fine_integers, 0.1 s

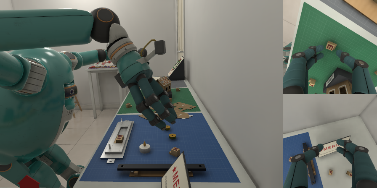R 497 -564 227, 49 -37 -79, -45 -88 13, 33, tips 0 -26 145, 12 25 147, -12 25 147. L 534 494 49, -1 -1 -100, 97 26 -2, 32, tips 0 25 145, 12 -24 147, -12 -24 147. Base. Camera 424 -936 379, 6 96 -26, 99 -8 -6
49677,-56406,22698,26776,-5742,8590,3347,0,-2553,14533,1151,2504,14682,-1151,2504,14682,53422,49362,4932,-19104,-24890,283,3174,0,2479,14537,1151,-2393,14692,-1151,-2417,14691,0,0,0

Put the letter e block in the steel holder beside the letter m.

49678,-56393,22712,26797,-5736,8582,3415,0,-2584,14541,1151,2547,14630,-1152,2547,14630,53356,49520,3399,-19032,-24807,460,3130,0,2489,14534,1152,-2392,14698,-1152,-2360,14670,1,2,0
